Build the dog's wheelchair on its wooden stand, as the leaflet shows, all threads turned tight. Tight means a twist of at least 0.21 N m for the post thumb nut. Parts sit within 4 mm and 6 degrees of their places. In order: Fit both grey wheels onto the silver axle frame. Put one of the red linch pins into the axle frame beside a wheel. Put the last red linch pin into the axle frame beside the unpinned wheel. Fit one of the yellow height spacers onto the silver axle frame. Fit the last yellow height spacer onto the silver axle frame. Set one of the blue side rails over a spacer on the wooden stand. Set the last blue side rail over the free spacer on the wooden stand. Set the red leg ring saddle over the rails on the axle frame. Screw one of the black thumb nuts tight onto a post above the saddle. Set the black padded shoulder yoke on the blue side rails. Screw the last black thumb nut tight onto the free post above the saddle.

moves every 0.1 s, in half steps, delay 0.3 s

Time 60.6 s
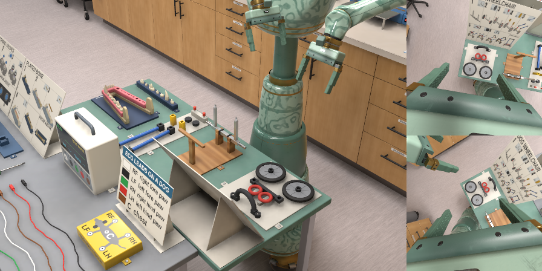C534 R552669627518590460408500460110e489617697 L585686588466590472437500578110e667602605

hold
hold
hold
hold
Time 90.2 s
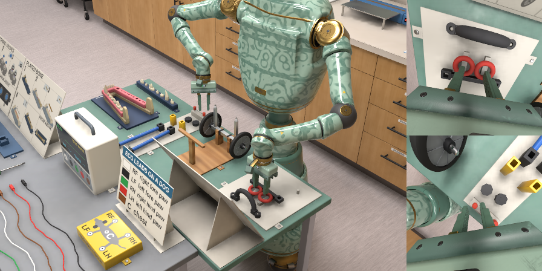C534 R495784716501597474400500497026e467698788 L549790583500600500437501578043e617721600

R500520502
R500512502
R500504500
hold
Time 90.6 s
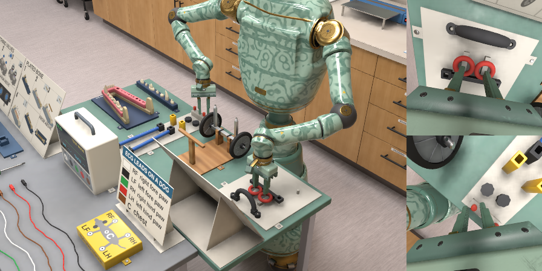C534 R495789716501597474400500497026e467701787 L549790583500600500437501578043e617721600

hold
R502500500502498500474
hold
R500500500500500500500
hold
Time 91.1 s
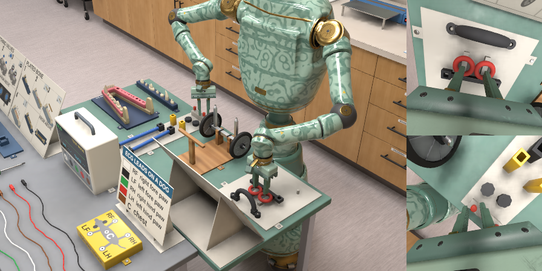C534 R495790716501597474400500497026e467702787 L549790583500600500437501578043e617721600

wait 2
R500472500
R501444494500496500500
R503426470500476500500
R503424442500454500500
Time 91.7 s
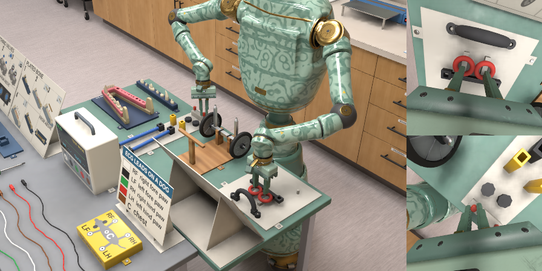C534 R495790716501597475400500496012e467702786 L549790583500600500437501578043e617721600

R503434417500436500500
R503450405500428500500
R511474409500440500500
R519496420500460500500
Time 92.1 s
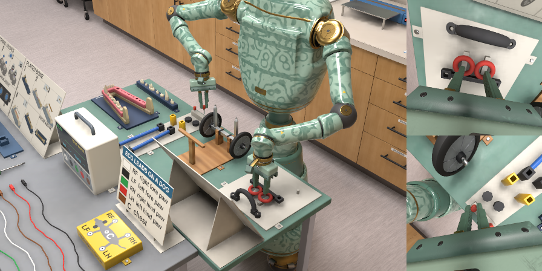C534 R496776710505597475402500479012e464697785 L549790583500600500437501578043e617721600

R519508442500482500500
R516510466
R508506487
R502502498
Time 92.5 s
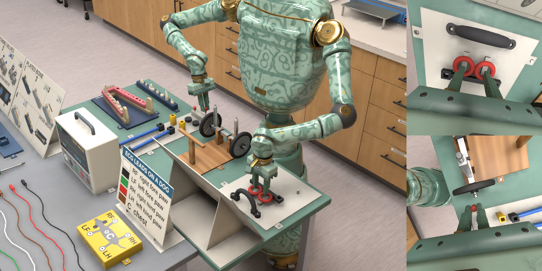C534 R498770691515597480420500440012e459702765 L549790583500600500437501578043e617721600

hold
hold
hold
hold
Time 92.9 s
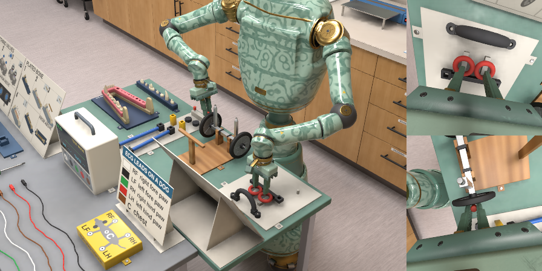C534 R500772686516597480421500438012e459704760 L549790583500600500437501578043e617721600

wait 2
R500502502
R500506502500498502500
R500508502
R500508500
R500510500
R500510500
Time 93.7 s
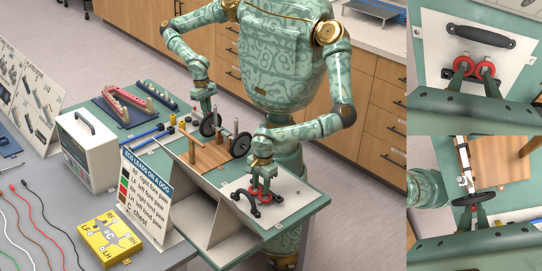C534 R500772687515597480422499438012e459705760 L549790583500600500437501578043e617721600

R502510500
R502510500
R500510500
R500510500
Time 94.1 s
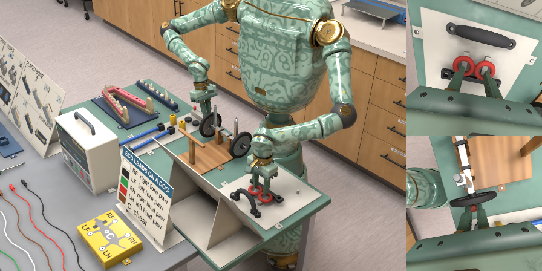C534 R500775687515597480422499438012e459706760 L549790583500600500437501578043e617721600

R500510500
R500508502
hold
hold
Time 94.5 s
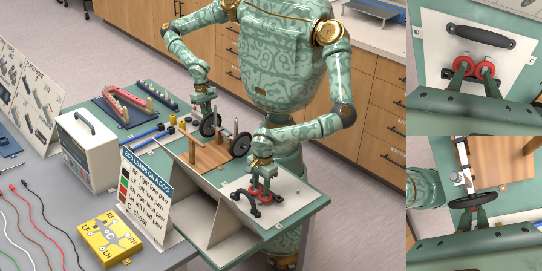C534 R500777687515597480422499438012e460707760 L549790583500600500437501578043e617721600

hold
R502500500500500500510
R500498502500500500508
R497484506
R491468517500496500505
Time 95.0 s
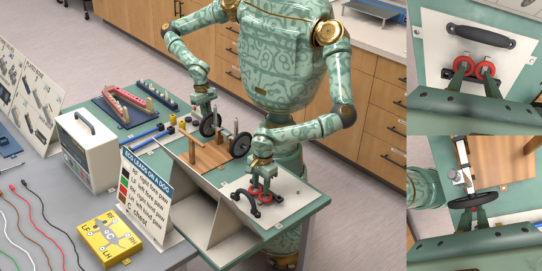C534 R500778687515597480422499438012e460707760 L549790583500600500437501578043e617721600

R479464545500478500500
R468468572500458500500
R468486584500440500500
R470508584500430498500
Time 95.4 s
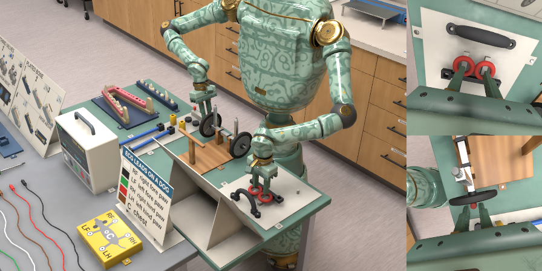C534 R499776688515597480422499437021e459705762 L549790583500600500437501578043e617721600

R475522581500426498500
R475526579500424500500
R478528577502424500500
R478528575502426500500
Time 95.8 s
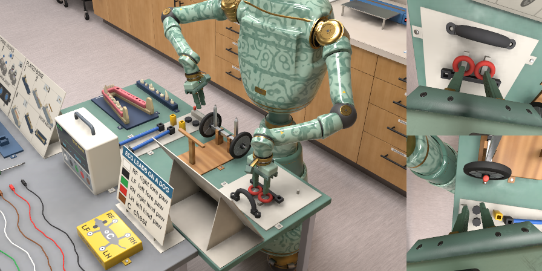C534 R492772705522597488454499411025e460696777 L549790583500600500437501578043e617721600

R481528568500434500500
R485526554500446500500
R490524535500466500500
R496522515500484500500
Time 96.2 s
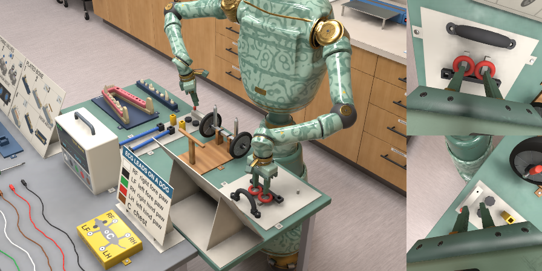C534 R488777719526597500501500400025e463693785 L549790583500600500437501578043e617721600

R499512504
hold
hold
hold
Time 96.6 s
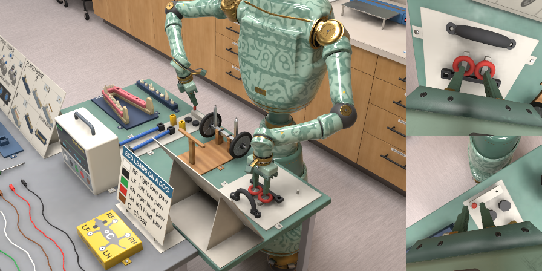C534 R485783729525597508534499406025e464693787 L549790583500600500437501578043e617721600

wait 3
R500510500
R500520500
R500526500
R500526502502500502500
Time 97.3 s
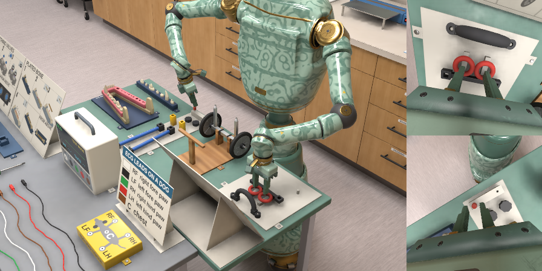C534 R485783730525597508535499406025e464693786 L549790583500600500437501578043e617721600

R500520502
R500512500
hold
hold
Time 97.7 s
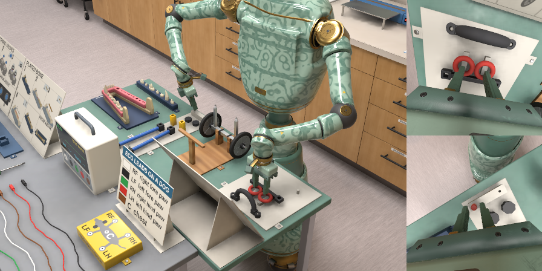C534 R484788730524597509535500406025e464696785 L549790583500600500437501578043e617721600

R500498500500500500474
hold
R500500500
hold
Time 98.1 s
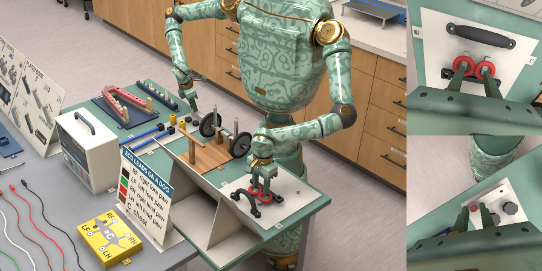C534 R484790730524597509535500406025e464697784 L549790583500600500437501578043e617721600

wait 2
R500472500
R503442496500498500500
R512418478500484500500e490472496
R526404453500470500500
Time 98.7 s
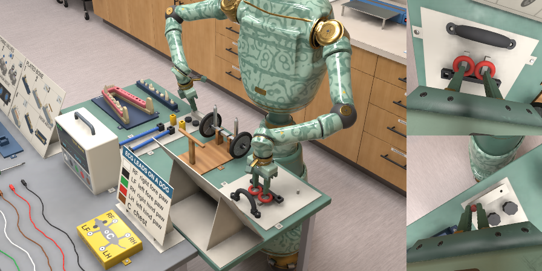C534 R484790730524597509535500406012e464697784 L549790583500600500437501578043e617721600

R535406433502456500500
R543412420502448500500
R546416414502444498500
R546416412500444498500
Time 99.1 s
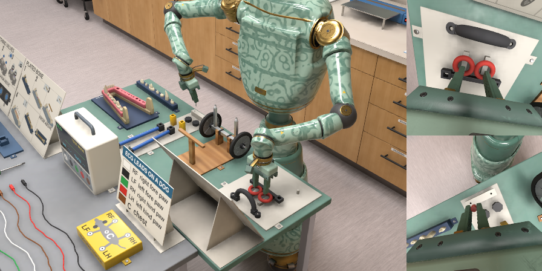C534 R487774725522597511545500411012e462692783 L549790583500600500437501578043e617721600

R547420410500444500500
R549426407500444500500
R550440401500444500500
R553452395500442498500
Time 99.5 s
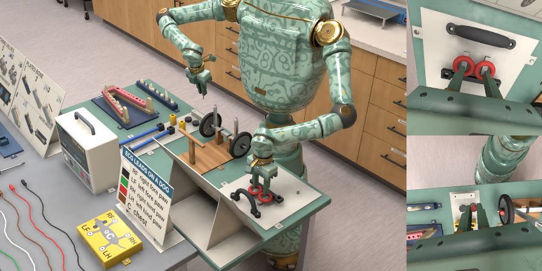C534 R496756707516597520576501435012e455692759 L549790583500600500437501578043e617721600

R556464391500444498500
R556474389498446500500
R560486390498444500500
R566494391498444500500
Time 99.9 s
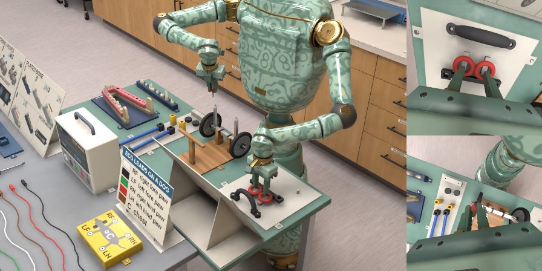C534 R507742686506596526596501473012e456686726 L549790583500600500437501578043e617721600

R572502394498444500500
R575512399498446500500
R572530406496448499500
R564550417496452499500
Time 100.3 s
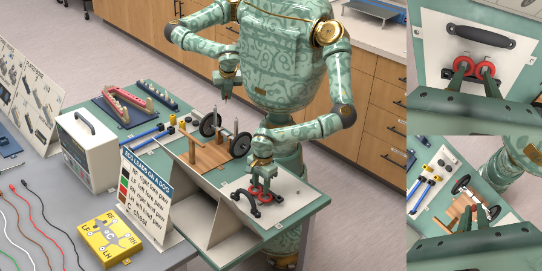C534 R520738662496596527599500515012e472683698 L549790583500600500437501578043e617721600

R543584446498464500500
R520612475498476500500e554604507
R501612496496486499500
R491598509496492499500
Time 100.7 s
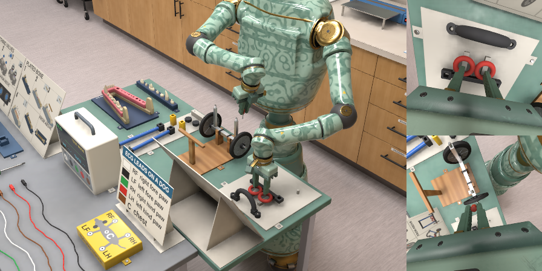C534 R536744642486596523586500551012e494690681 L549790583500600500437501578043e617721600

R488568514498496500500
R490542515
R492518511
R497506506
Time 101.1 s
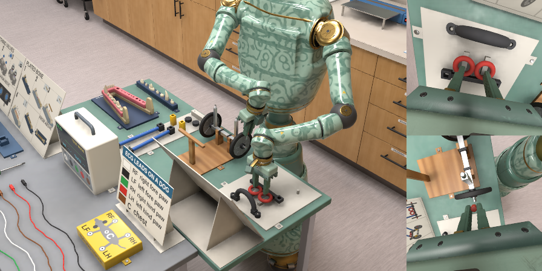C534 R538764638484596521579500561012e503709684 L549790583500600500437501578043e617721600

hold
hold
hold
hold
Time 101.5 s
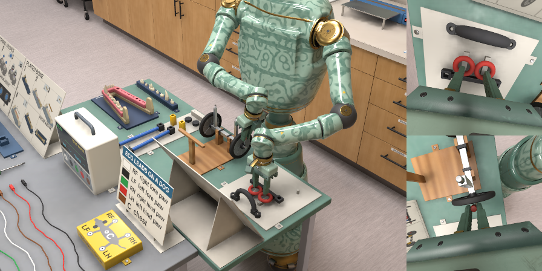C534 R536772641484597520578500562012e502713687 L549790583500600500437501578043e617721600

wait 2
R498502502
R498504502500500502500
R500508502
R500510500
R500510500
R500510502
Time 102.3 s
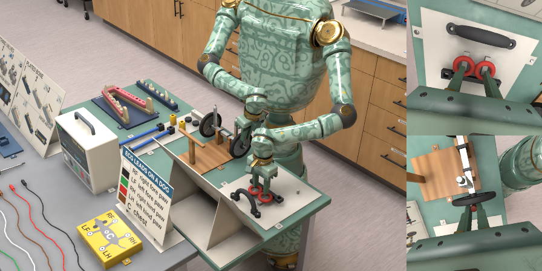C534 R536772641484597520578500562012e502713687 L549790583500600500437501578043e617721600

R500510502
R500510500
R500510500
R502508500
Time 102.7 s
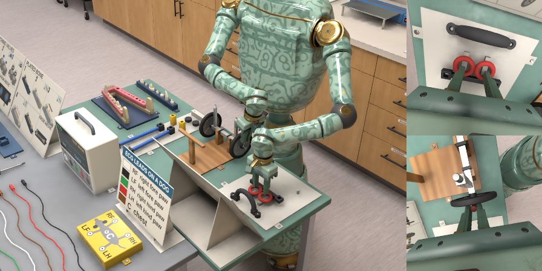C534 R536775641483596520578500562012e503715687 L549790583500600500437501578043e617721600

R502508500
R500508502
R500504502
hold
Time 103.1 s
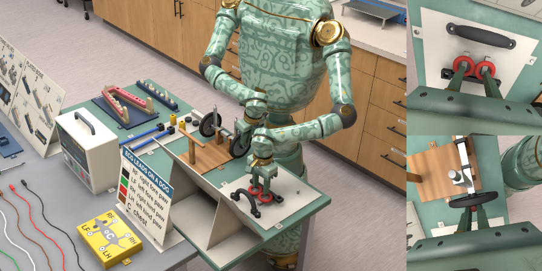C534 R536777641483596521578501562012e503716688 L549790583500600500437501578043e617721600

hold
hold
R500500500500500500510
R502496498500500500508
R507482493
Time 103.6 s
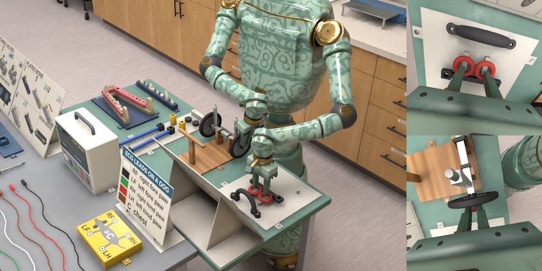C534 R536778641483596520578501562012e504717688 L549790583500600500437501578043e617721600

R510458487500504500513
R504424485498520500500
R496398489496538499500
R477398504496556497500
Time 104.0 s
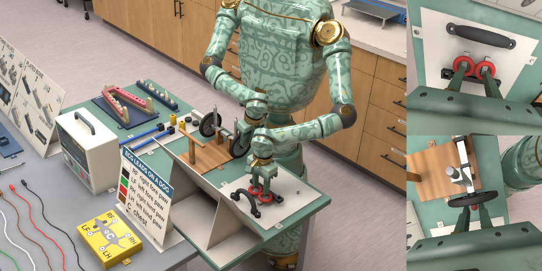C534 R536776640483596520578500562020e504716687 L549790583500600500437501578043e617721600

R458414524496572497500
R440442543494580497500
R430470560494582499500
R427486567494582499500
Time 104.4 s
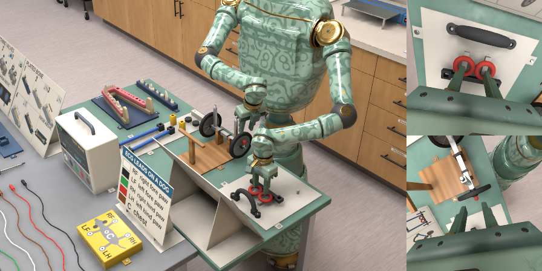C534 R535758638489597521591501540034e497703683 L549790583500600500437500578043e617721600

R426492569494582499500
R426498569496584501500
R426504569495584503500e433496605
R428510570495582503500
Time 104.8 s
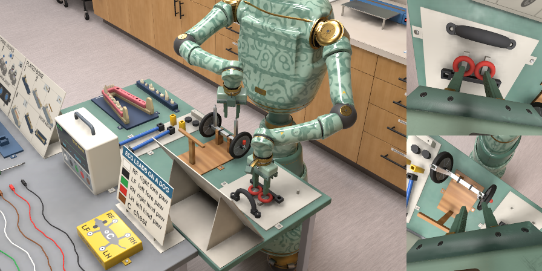C534 R523749647501598519599501489034e476695696 L549790583500600500437500578043e617721600

R430516572497582504500
R432522572499582506500
R434528569499580508500
R437536565499580508500
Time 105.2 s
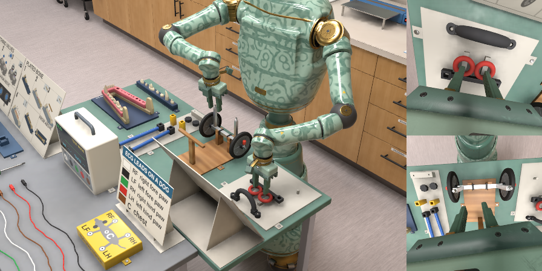C534 R506750664510599509569500428034e461694719 L549790583500600500437500578043e617721600

R440544561499580506500
R445552556501580506500
R447560552501582508500
R450566549503582509500
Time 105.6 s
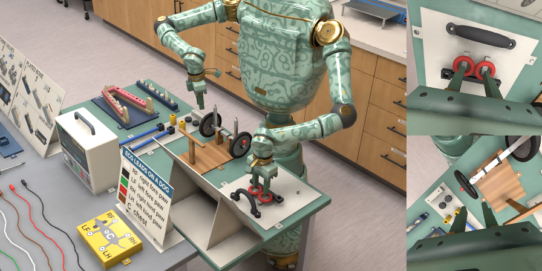C534 R493755677509600502523500403034e455693742 L549790583500600500437500578043e617721600

R452570547503578507500
R457566540503570505500
R464558533503558505500
R478544521502536502500
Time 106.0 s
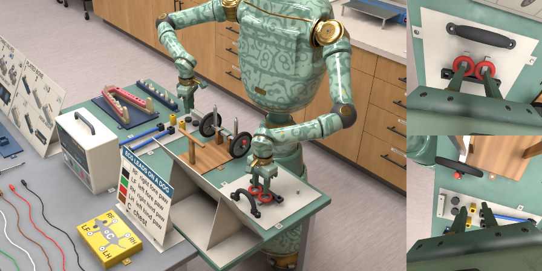C534 R479769690504600498455500411034e456697757 L549790583500600500437500578043e617721600

R490530511502516502500
R497514504
hold
R500500500500500500500
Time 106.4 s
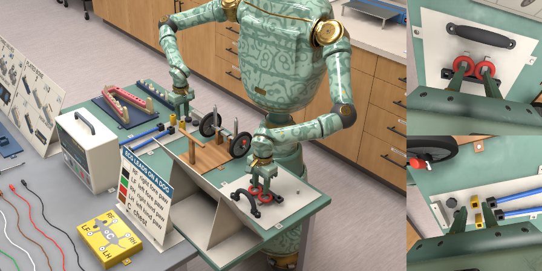C534 R472781696501600500423500436034e458701762 L549790583500600500437501578043e617721600

hold
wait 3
R500510500
R500522500
R502528500
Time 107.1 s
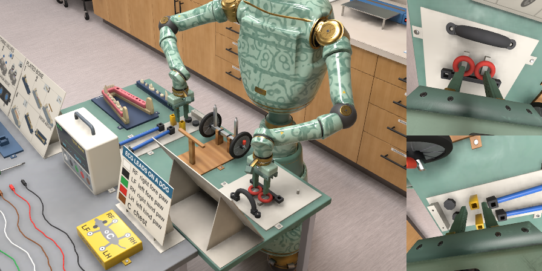C534 R471784697500600500421500439034e458701762 L549790583500600500437501578043e617721600

R502526500
R500520502
R500512502
R500506500
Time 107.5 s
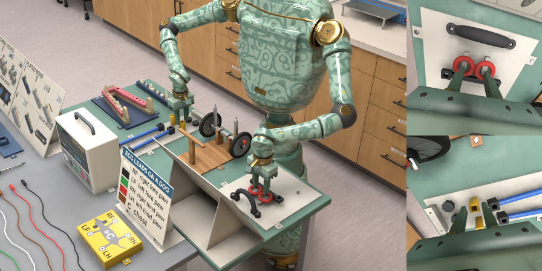C534 R471788697500600500421500439034e458703761 L549790583500600500437501578043e617721600

hold
hold
R500498500498500500466
hold
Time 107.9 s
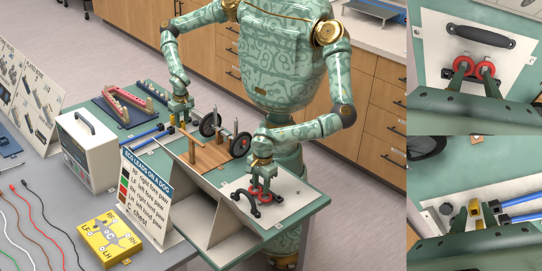C534 R471791697500600500421500439034e459705761 L549790583500600500437501578043e617721600

R500498500500500500500
hold
hold
hold
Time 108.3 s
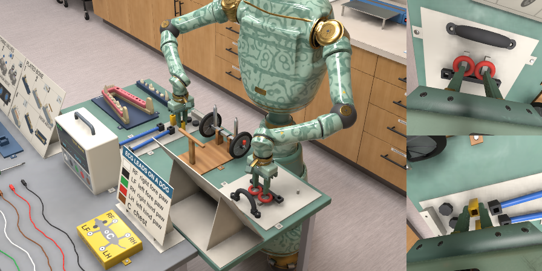C534 R471791697500600500421500439021e459705761 L549790583500600500437501578043e617721600

R502470500
R504434499
R513404494
R526384488
R537376482
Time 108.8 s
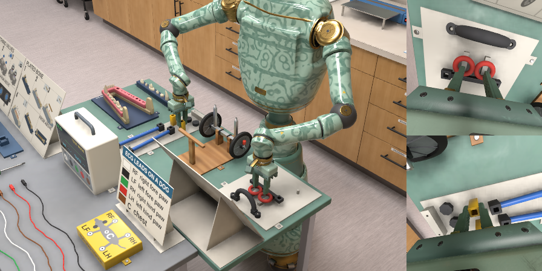C534 R471788697500600500421500439021e459704761 L549790583500600500437501578043e617721600

R547378475
R556386466
R566398456
R581428438
